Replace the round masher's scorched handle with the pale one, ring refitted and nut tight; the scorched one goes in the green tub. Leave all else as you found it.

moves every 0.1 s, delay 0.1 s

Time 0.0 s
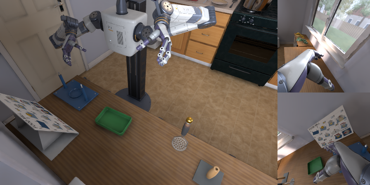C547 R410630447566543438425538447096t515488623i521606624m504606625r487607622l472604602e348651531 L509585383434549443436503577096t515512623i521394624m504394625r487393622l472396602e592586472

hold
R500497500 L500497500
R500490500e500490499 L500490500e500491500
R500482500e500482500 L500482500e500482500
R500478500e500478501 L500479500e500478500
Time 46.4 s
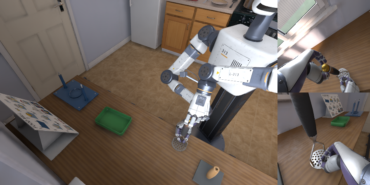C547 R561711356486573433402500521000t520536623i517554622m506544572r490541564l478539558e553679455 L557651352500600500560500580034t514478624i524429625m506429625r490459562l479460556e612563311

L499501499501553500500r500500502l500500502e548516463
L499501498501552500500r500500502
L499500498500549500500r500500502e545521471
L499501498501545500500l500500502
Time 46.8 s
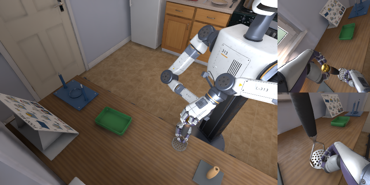C547 R561711356486573433402500521000t520536623i517554622m506544572r490541564l478539558e553679455 L557651352501600499599499517033t515478624i524429625m506429625r490459565l478460558e631571297

L499501499501541500500r500501501e528513487
L498501498501536500500
L497500498501533501500e512522488
L497500498501533501500e508537483
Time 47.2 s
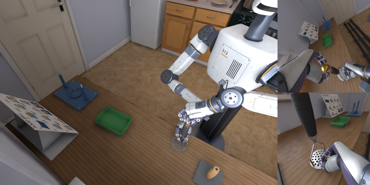C547 R561711356486573433402500521000t520536623i517554622m506544572r490541564l478539558e553679455 L557651352500600499592500462033t515478624i524429625m506429625r490460566l478460559e639578291

L499501498501534500500e501544484
L499501498501535500500e495543488
L499501498500538500500e487539493
L499502499500544500500
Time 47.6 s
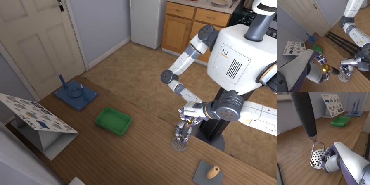C547 R561711356486573433402500521000t520536623i517554622m506544572r490541564l478539558e553679455 L557651351500600500560500420033t515478624i524429625m506429625r490460566l478460559e637595286

L498502499500548500500
L498501499500551500500
L498501500500553499500e457507512
L498501500500553499500
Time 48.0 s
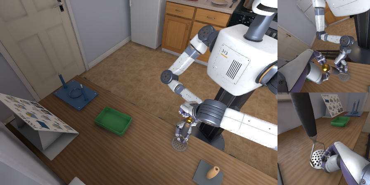C547 R561711356486573433402500521000t520536623i517554622m506544572r490541564l478539558e553679455 L557651351500600500490500400033t515478624i524429625m506429625r490460566l478460559e622602289

L498501500499553500500e454502520
L499502499499553500500e457495523
L499501499499553500500e460490525
L498501499498553500500
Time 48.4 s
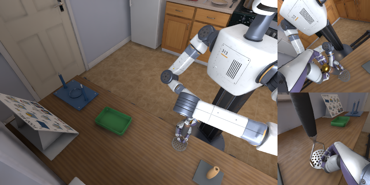C547 R561711356486573433402500521000t520536623i517554622m506544572r490541564l478539558e553679455 L557651352500600502423501436033t515478624i524429625m506429625r490460566l478460559e604601298

L498501499498553500500e469484526
L498501499498553500500e476464528
L499500498498547500500l501501500e484456527
L499500498499535500500e491468520
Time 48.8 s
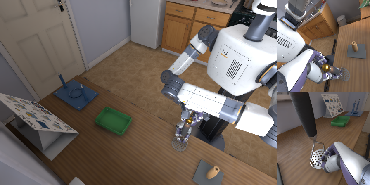C547 R560711356486573433402500521000t520536623i517554622m506544572r490541564l478539558e553679455 L557651352500600500400500507033t515478624i524429625m506429625r490460566l478461559e594590310

L498501498500521500500
L498501498500509500500
hold
L499501499499500500500
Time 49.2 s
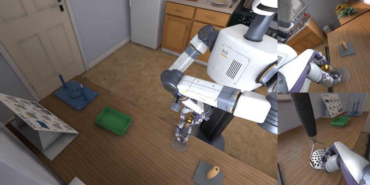C547 R561711356486573433402500521000t520536623i517554622m506544572r490541564l478539558e553679455 L556651351500600501403500526033t515478624i524429625m506429625r490460566l479461559e593586312

L499501499
Lt500496500i500505500m500505500
hold
Lt500496500i500505500m500505500
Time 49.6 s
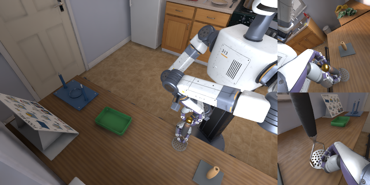C547 R561711356486573433402500521000t520536623i517554622m506544572r490541564l478539558e553679455 L557651351500600500403500526027t515475624i524433625m506433626r490460566l479461559e593586312

Lt500496500i500505500m500505500
Li500505500m500505500
Lt500499500i499505500m500501499
Lt501493498i499503499m500504498
Lt502482494i498508497m500509496r500500497l500499498
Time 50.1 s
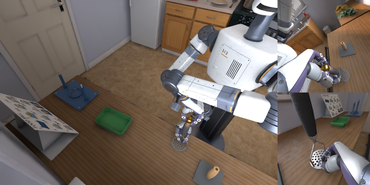C547 R561711356486573433402500521000t520536623i517554622m506544572r490541564l478539558e553679455 L557651351500600500403500526021t515472624i524437626m506436625r490460566l479461559e593586312

Lt502478492i498510496m499511495l501500497
Lt502482495i498509497m499510496r500500497l501500497
L499500499500492500500i499510497m500511496r500500497l501500497
L499500499500471500500r500500497e507500493
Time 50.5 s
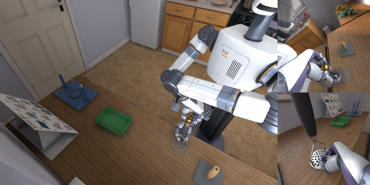C547 R561711356486573433402500521000t520536623i517554622m506544572r490541564l478539558e553679455 L557651351500600499402500521019t515471624i524437625m506437625r490460562l479461556e593587312

L499501499501452500500t501482494m500510496r500500497l500500498
L499501499501445500500t501480494m499511496r500500497l500500498e521503480
L499500498501444500500t502478492i497511496m499512495l500500498e527500478
L499500499500444500500t502476491i497512496m499513494r500499498l500499498
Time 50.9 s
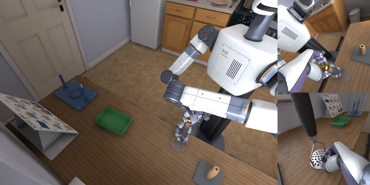C547 R560711356486573433402500521000t520536623i517554622m506544572r490541564l478539558e553679455 L557651351500600500415500448018t515470624i524437625m506437625r490460559l479461553e602587304

L499501499500445500500t503474490i497513495m499514493e538501475
L498500499501445500500m500514494l500499499e543505474
L498500499501444501500r499499499l500499499
L499500499501444501500e548496482
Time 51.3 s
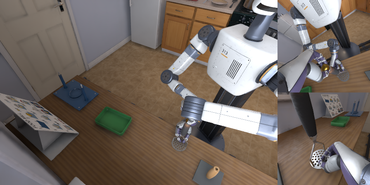C547 R560711356486573433402500521000t520536623i517554622m506544572r490541564l478539558e553679455 L557651351500600499481499402018t516470624i524437625m506437625r490459557l478459552e619588293

L499500499500446500500
L498500499500447500500r500498499l500499500e539480496
L498500499501450501500
L498500499501461501500e520469509
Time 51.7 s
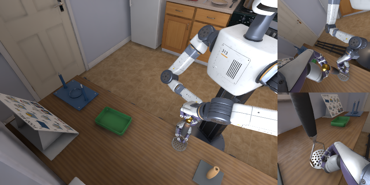C547 R560711356486573433402500521000t520536623i517554622m506544572r490541564l478539558e553679455 L557651351500600500556500417018t516470624i524437625m507437625r490457556l478458551e636581291

L498500499500470500500
L498500499500473500500
L498501499500473500500e499458526
L499501499500474500500e497469522
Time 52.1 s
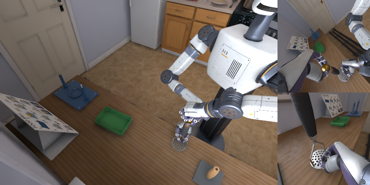C547 R560711356486573433402500521000t520536623i517554622m506544572r490541564l478539558e553679455 L557651351500600500585500447018t516470624i524437625m507437625r490457556l478458551e638565299

L499501499500476499500e497484512
L499501499500477499500e497496503
L498501499500477500500e496505497
L498501499500473500500t501475490e493514491
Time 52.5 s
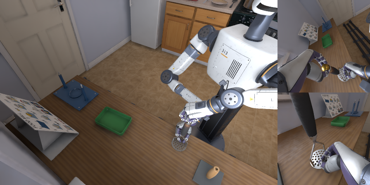C547 R560711356486573433402500521000t520536623i517554622m506544572r490541564l478539558e553679455 L557651352500600500598500479018t516470624i524437625m507437625r490457556l478458551e637562301

L498501499500464500500e484521489
L498501498500454500500e469522494
L498500498501448500500
L498500499500444500500
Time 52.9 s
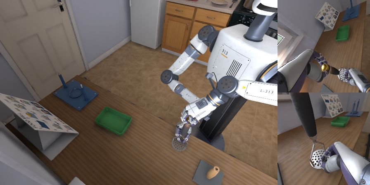C547 R560711356486573433402500521000t520536623i517555622m506544572r490541564l478539558e553679455 L557651351500600501591500541018t515470624i524437625m507437625r490457556l478458551e625568300

L498500499499444499500
L499500498500444499500e454488538
L499501498500444500500
L499500498500444500500e466498531
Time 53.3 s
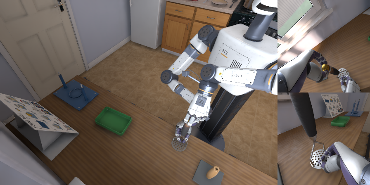C547 R560711356486573433402500521000t520536623i517555622m506544572r490541564l478539558e553679455 L556651351499600500530500595018t515470624i524438625m507437625r490457556l478458551e606563315

L499500498500444499500e473497529
L499500499500447499500
L499500499500465499500
hold
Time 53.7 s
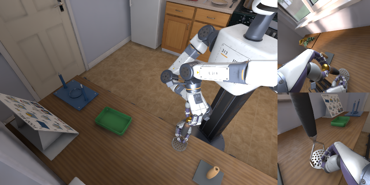C547 R560711356486573433402500521000t520536623i517554622m506544572r490541564l478539558e553679455 L556650351500600499462501592018t515470624i524438625m507437625r490457556l478458551e597564324

L500500499501497500500
hold
hold
L499500499500501500500t502479493i498510497m499511495
L499500499500503500500t501492498i499504499m500504498
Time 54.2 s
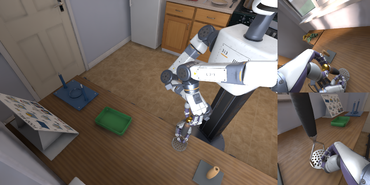C547 R560711356486573433402500521000t520536623i517554622m506544572r490541564l478539558e553679455 L556650351500600500459500591018t515470624i524438625m507437625r490457556l478458551e596564324

L499500499500509500500t500501500i500499500m500499500e504496501
L499501499500518500500t500503500i500497500m500497500
L499501499500533500500t499504500i500495500m500495500
L499500499500545500500t499506500i500494500m500493500r500502503l500500502
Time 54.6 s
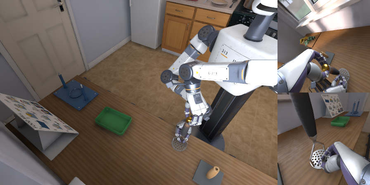C547 R560711356486573433402500521000t520536623i517555622m506544572r490541564l478539558e553679455 L556651351500600500479500598023t515473624i524435625m507434625r490457556l478458551e600563323

L500500498500550500500t500504500r500502506l501502505e526495479
L500501499500551500500m500498500r500500505l500501503
L499501499500551500500r500500503l501502505
L499501499500551500500r500500502e542510465
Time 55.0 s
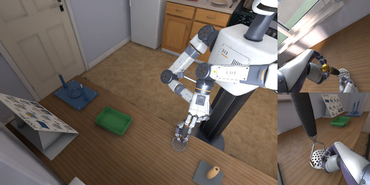C547 R560711356486573433402500521000t520536623i517555622m506544572r490541564l478539558e553679455 L556650351500600500558500581033t515477624i524430625m507429625r490458562l478460556e612563311

L499501499501552500500r500500502
L500500499501551500500t500500501r500500502l500500502e548520466
L500501498500548500500r500500502
L499501498500545500500
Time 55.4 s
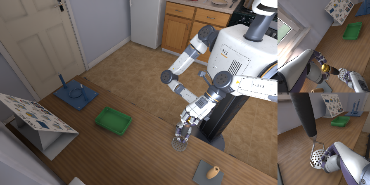C547 R560711356486573433402500521000t520536623i517555622m506544572r490541564l478539558e553679455 L557650352500600499596500527033t515478624i524430625m507429625r490459564l479461559e630570297

L498501498501542500500r500501501e529515486
L498501498502536500500r500501501
L498500499501534500500e512519489
L498500499501533500500e506533485
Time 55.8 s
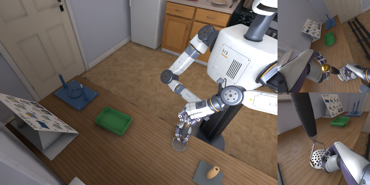C547 R560711356486573433402500521000t520536623i517555622m506544572r490541564l478539558e553679455 L557650352500600499595499469033t515478625i524430625m507429625r490460566l478461560e639577292

L498501498501533500500e501542484
L498502498501535500500e494544487
L499502498500539500500e487543491
L499501499500544500500
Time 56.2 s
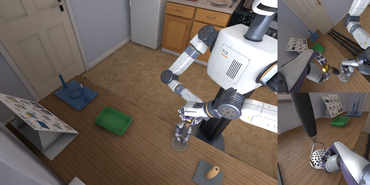C547 R560711356486573433402500521000t520536623i517555622m506544572r490541564l478539558e553679455 L557650351500600500567500426033t515478625i524430625m507429625r490460566l478461560e637595286

L499501499500548500500
L498501499500551500500
L498501499500552500500
L498501500500553500500e455504516
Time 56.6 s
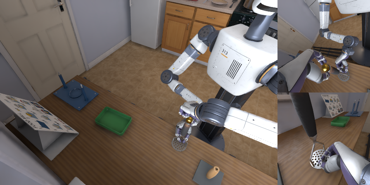C547 R560711356486573433402500521000t520536623i517555622m506544572r490541564l478539558e553679455 L557650351500600500502500400033t515478625i524430625m507429625r490460566l478461560e622602289

L498501500500552500500
L498501499499552499500e456495523
L499502499498552499500e460493524
L499501499498552500500e463493525
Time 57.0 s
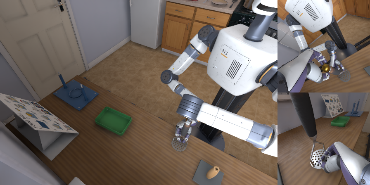C547 R560711356486573433402500521000t520536623i517555622m506544572r490541564l478539558e553679455 L557650351500600501432501427033t515478625i524430625m507429625r490460566l478461560e605602298

L498501499499552500500e470484525
L498501499499552500500e475466528
L498500499498545500500e483458527
L499500498498532500500e491466520
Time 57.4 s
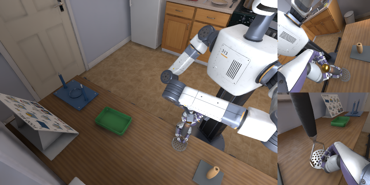C547 R560711356486573433402500521000t520536623i517555622m506544572r490541564l478539558e553680455 L556650352500600501400500495033t515478625i524430625m507429625r490460566l478461560e595590309

L499501498499518500500
L499501498500507500500
L498501498500502500500
hold
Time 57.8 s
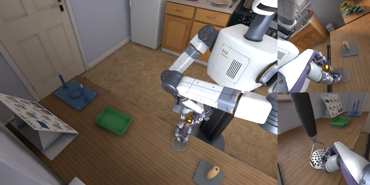C547 R560711356486573433402500521000t520536623i517555622m506544572r490541564l478539558e553679455 L557650351500600500402500518033t515478625i524430625m507429625r490460566l478461560e594587312

hold
Lt500494500i500504500m500505500
hold
Lt500494500i500504500m500505500
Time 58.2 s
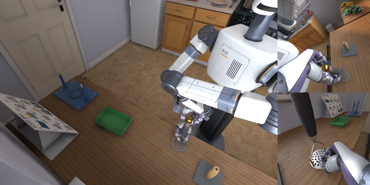C547 R560711356486573433402500521000t520536623i517555622m506544572r490541564l478539558e553679455 L556650351500600500402500518026t515473625i524433625m507433625r490460566l478461560e593587312

Lt500494500i500504500m500505500
Lt500499500i500504501m500501500
Li500504500
Lt500500499
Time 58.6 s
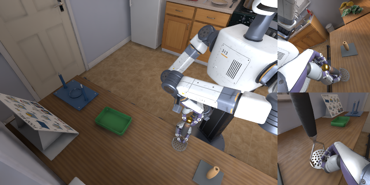C547 R560711356486573433402500521000t520536623i517555622m506544572r490541564l478539558e553679455 L556650351500600500402500518022t515472625i524437626m507434626r490460566l478461560e593587312

L499501499t501486496i499505498m499507497r500500499l500500499
Lt502477493i498508497m499511496r500500497l501500497
Lt502479494
L499500499500488500500t502478493i498509497m500510496r500500497l501499497
L500500499500467500500i499510497m500511496r500500497e510499491
L500500499500452500500t502478493l500500498
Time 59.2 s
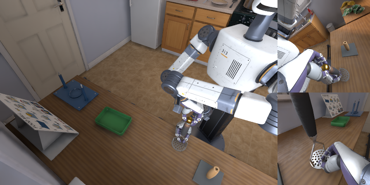C547 R560711356486573433402500521000t520536623i517554622m506544572r490541564l478539558e553679455 L556650351500600500400500505018t515470624i524437625m506435625r490460562l479460556e595587310

L499500499500447500500t502476492i498511497m500512496r500500497l500500498e523501480
L499500499501447500500t503473490i497512496m500513495l500500498
L499500499501447500500t504471488i497513495m499514494r500499497l500499498e535499476
L499501499501448500500i497514495l500499498
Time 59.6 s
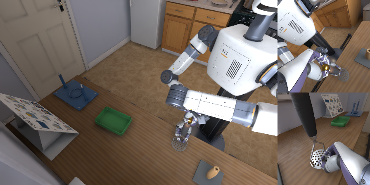C547 R560711356486573433402500521000t520536623i517555622m506544572r490541564l478539558e553679455 L556650351500600500426500433018t514469624i524437625m507435626r490460559l479460553e607587301

L499500500500448500500t504472489m499515494l500499498e542504476
L499500500500448500500r499499499
L498500499500447501500e545496484
L498500499500446501500e544487490
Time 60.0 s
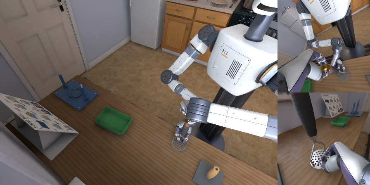C547 R560711356486573433402500521000t520536623i517555622m506544572r490541564l478539558e553679455 L557650351501600499495499400017t515469624i524437625m505436625r490459557l478459551e625587292

L498500499501447501500m500514494r500499499e539479497
L498500499501451501500
L498500499501458501500e519464512
L497501499500463500500
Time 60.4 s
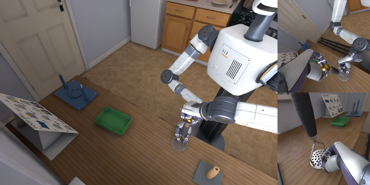C547 R560711356486573433402500521000t520536623i517555623m506544572r490541564l478539558e553679455 L557650351500600500564500423017t515469624i524437625m506436625r490458556l478459551e638575293

L497500499500467500500e500450529
L498500499500473500500e499466523
L498500498500477500500e498483514
L498501498501478500500e498494505
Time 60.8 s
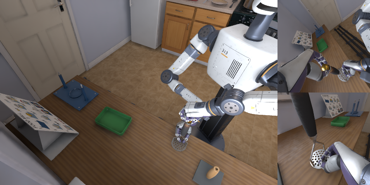C547 R560711356486573433402500521000t520536623i517555623m506544572r490541564l478539558e553679455 L557650352500600500591500458017t515469624i524437625m506436625r490458556l478459551e638561302

L498501499500477500500e496504498
L498501499500471499500e492516490
L498501498500462500500e483523488
L498501498500455500500e471524492
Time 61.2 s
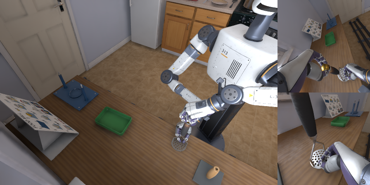C547 R560711356486573433402500521000t519536623i517555623m506544572r490541564l478539558e553679455 L557650352501600500600499496017t515469624i524437625m506436625r490458556l478459551e634566299

L498500498500450500500e459511506
L498500498500448500500
L498501499500447500500e451485533
L499501499500447499500
